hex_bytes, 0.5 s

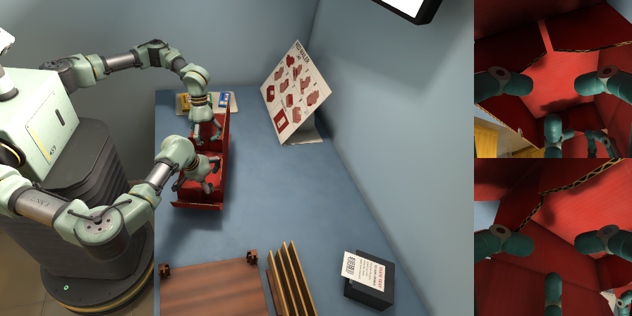R -53 794 623, 34 89 30, -28 -21 94, 43, tips 0 -28 130, 26 15 133, -26 15 133. L -81 787 794, 13 92 -38, 97 -3 24, 43, tips 0 30 133, 25 -14 132, -26 -15 133. Base. Camera 870, 4 74 67, 100 -5 0

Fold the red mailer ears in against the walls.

800800800800800800AC48008008008008008008008008008498588689688A3589AC18008008008107F1803800800800800800800
